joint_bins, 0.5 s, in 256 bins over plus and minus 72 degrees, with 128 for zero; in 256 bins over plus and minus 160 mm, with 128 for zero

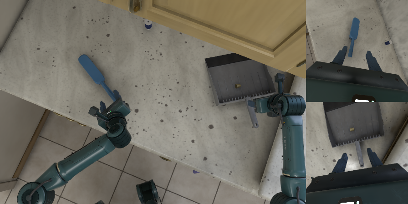R joints 84 98 -77 76 -88 82 -11, 348 -679 148, 25 -4 -97, -19 -98 -1, 60. L joints 86 -15 -89 65 -141 81 105, 570 -169 148, 74 -3 -67, 24 -92 30, 58. Torso joints 332. Camera 323 -230 1149, 17 -8 -98, -39 -92 1

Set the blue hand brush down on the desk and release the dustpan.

128 128 130 128 127 130 128 139 129 129 129 130 129 130 128 134 128
